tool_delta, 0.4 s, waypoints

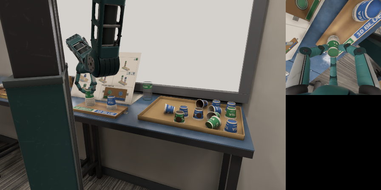R -276 261 885, 0 100 0, -21 0 -98, 32, tips 0 -24 152, 21 12 152, -21 12 152. Base. Camera 356, 0 31 95, 100 1 0

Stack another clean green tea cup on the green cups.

R500500502500500500506t500496500i503502500m497501500 B500500500
